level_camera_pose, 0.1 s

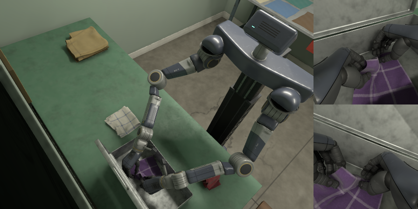R -8 1208 412, 15 91 -38, -77 -14 -63, 12, tips 16 33 125, 21 60 125, 4 59 125, -13 60 122, -28 63 110. L 58 1205 389, -22 83 51, 85 -9 51, 0, tips 17 -44 122, 23 -58 126, 4 -57 125, -12 -51 122, -28 -53 109. Base. Camera 2041, 8 80 59, 100 -10 0
R498802353515591462423486437012t500500500i500500500m500500500r500500500l500500500 L515801347478583551585491551000t500500500i500500500m500500500r500500500l500500500 B500500500

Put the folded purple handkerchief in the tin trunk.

R498802353515591462423486438014t500500499i500501500m500503501r500501500l500501500 Lt501479489i497518493m500507497r500499500
